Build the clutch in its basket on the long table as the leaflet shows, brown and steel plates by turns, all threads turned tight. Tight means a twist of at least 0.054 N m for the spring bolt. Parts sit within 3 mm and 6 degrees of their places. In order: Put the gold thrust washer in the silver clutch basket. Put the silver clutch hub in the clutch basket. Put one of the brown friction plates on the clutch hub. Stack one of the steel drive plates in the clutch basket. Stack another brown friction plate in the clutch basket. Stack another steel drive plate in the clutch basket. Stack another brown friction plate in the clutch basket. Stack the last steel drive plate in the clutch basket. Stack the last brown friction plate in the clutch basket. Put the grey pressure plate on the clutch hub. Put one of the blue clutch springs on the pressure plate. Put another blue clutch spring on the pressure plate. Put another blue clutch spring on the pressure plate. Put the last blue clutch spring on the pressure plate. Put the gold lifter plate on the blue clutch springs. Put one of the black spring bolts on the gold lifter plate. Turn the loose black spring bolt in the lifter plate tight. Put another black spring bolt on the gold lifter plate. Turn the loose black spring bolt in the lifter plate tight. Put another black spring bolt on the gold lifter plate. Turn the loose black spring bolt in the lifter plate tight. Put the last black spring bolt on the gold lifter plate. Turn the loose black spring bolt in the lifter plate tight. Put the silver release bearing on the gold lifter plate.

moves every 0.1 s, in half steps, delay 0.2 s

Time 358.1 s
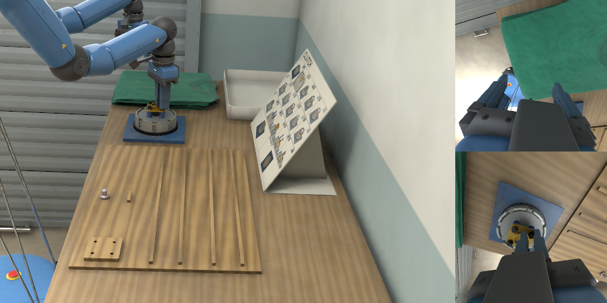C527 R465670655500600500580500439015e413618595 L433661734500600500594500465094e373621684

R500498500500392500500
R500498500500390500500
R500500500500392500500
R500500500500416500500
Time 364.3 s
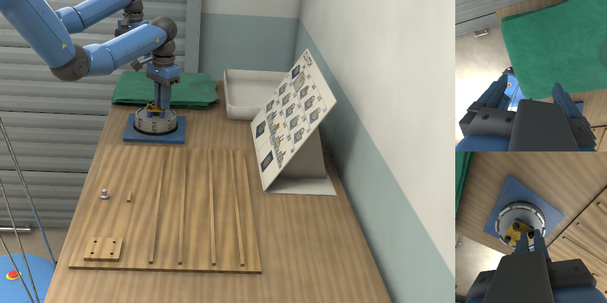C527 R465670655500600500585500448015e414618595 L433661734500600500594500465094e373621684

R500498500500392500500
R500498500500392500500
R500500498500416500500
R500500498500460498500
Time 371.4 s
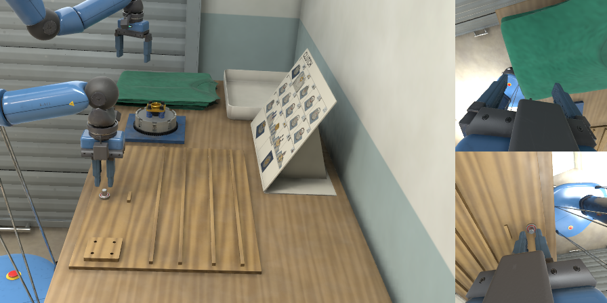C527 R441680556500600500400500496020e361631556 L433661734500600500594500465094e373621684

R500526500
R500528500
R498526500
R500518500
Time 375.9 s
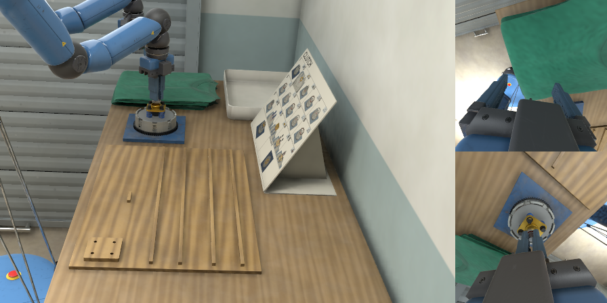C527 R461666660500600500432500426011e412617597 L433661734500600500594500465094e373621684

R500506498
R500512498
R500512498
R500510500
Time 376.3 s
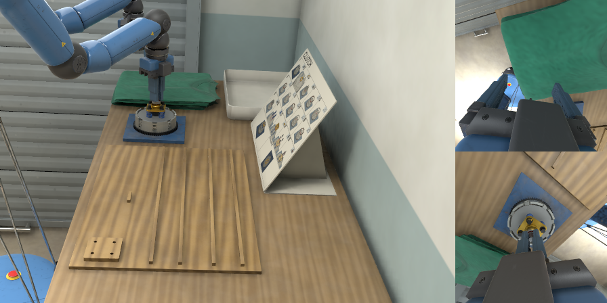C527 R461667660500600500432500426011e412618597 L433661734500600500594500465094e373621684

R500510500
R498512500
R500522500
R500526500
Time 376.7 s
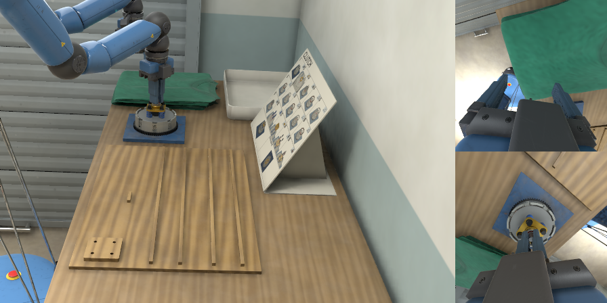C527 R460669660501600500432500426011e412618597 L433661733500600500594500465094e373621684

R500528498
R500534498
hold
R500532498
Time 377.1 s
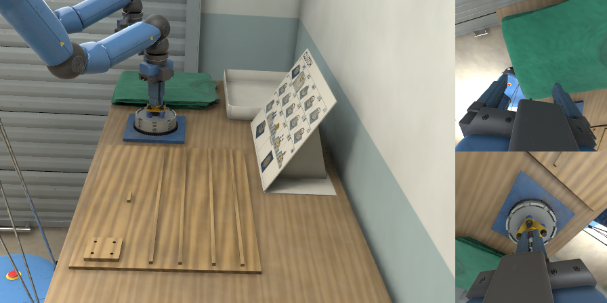C527 R460670660501600500432501426011e412617597 L432660733500600500594500465094e373621684

hold
hold
R500518498
R500504498
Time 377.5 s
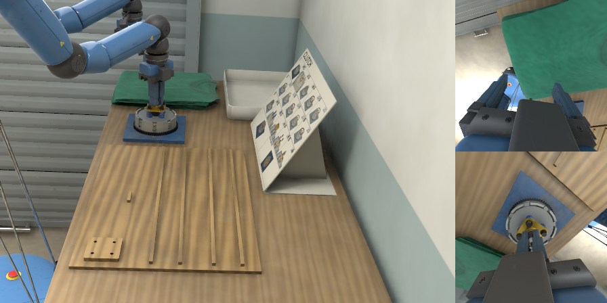C527 R460670660500600500432500426011e412617597 L432660733500600500594500465094e373621684

R500498498
R500496498
hold
hold
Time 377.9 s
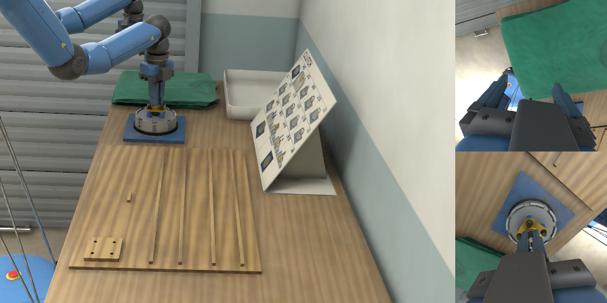C527 R461670660500600500432500426011e412618597 L433661734500600500594500465094e373621684

R500498500
R500502500
hold
hold
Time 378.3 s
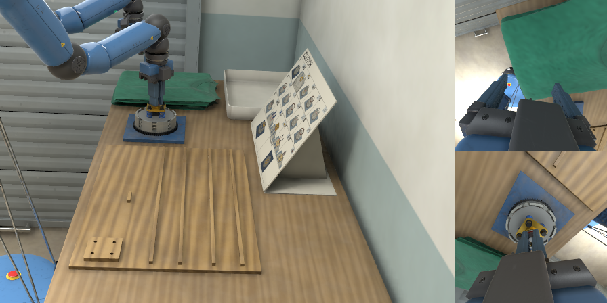C527 R460670660500600500432500426011e412618597 L433661734500600500594500465094e373621684

hold
R500500500500500500510
R500500500500500500506
hold
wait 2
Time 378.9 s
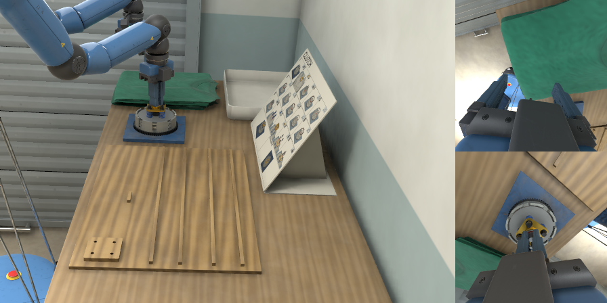C527 R461670660500600500432500426018e412618597 L433661734500600500594500465094e373621684

hold
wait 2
R500478500
R498456498
R486438493
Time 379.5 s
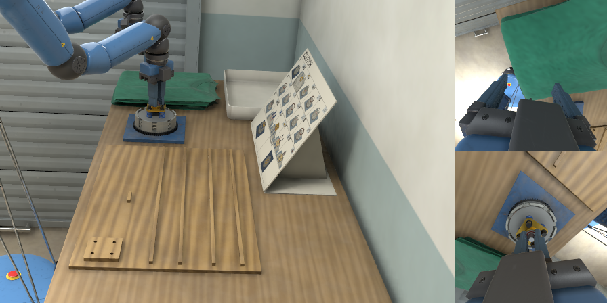C527 R461668660500600500432500426017e412618597 L433661734500600500594500465094e373621684

R475434487
R467452482
R463476480
R475492487
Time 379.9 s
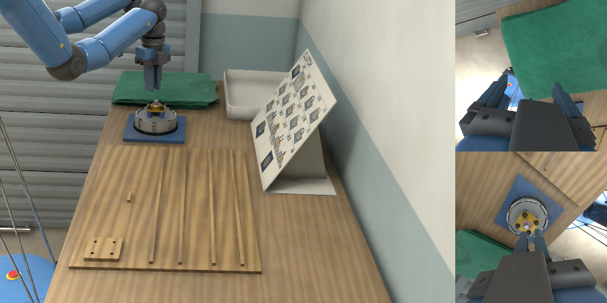C527 R455655657501600500432501426017e410619595 L433661734500600500594500465094e373621684

hold
hold
hold
hold
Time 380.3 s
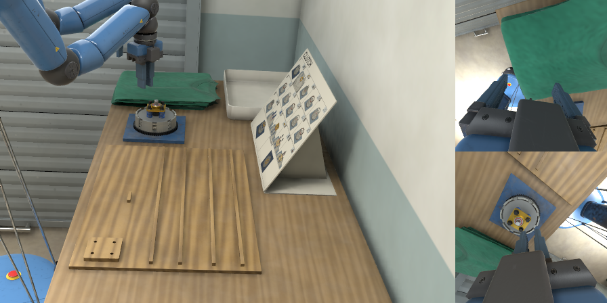C527 R453655656500600500432500426017e408621594 L433661734500600500594500465094e373621684

hold
hold
hold
hold
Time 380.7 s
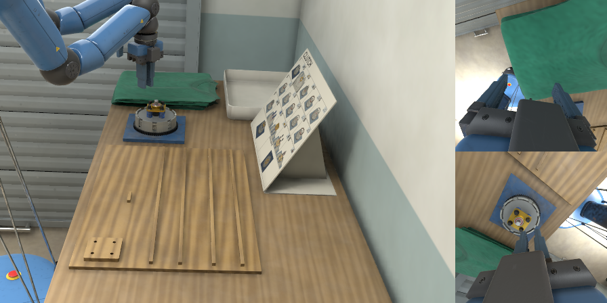C527 R453655656500600500432500426017e408621594 L433661734500600500594500465094e373621684

hold
hold
hold
hold
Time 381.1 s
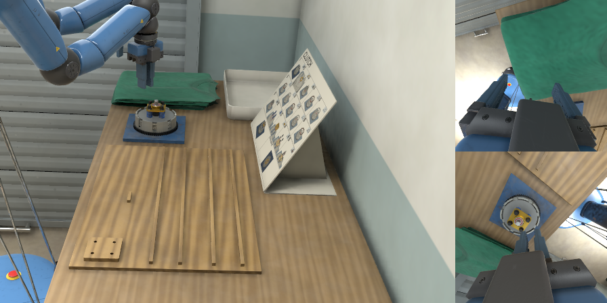C527 R453655656500600500432500426017e408621594 L433661734500600500594500465094e373621684

done
